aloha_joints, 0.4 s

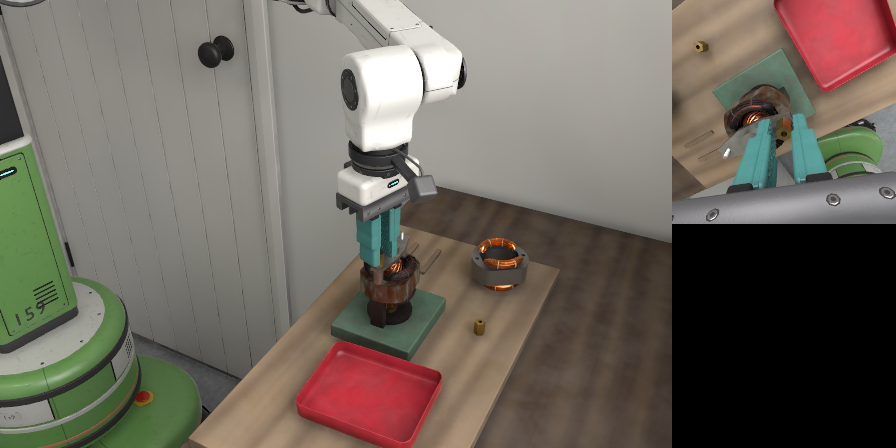R joints -71 83 101 94 -81 -80 162, 771 177 166, 0 1 -100, -11 -99 -1, 19. Torso joints 527. Camera 1235 -386 677, -58 61 -54, 74 68 -3
[-1.233, 1.442, 1.755, 1.633, -1.421, -1.395, 2.826, 0.20, 0.527]

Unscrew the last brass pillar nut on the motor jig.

[-1.232, 1.441, 1.753, 1.631, -1.424, -1.396, 2.846, 0.00, 0.527]
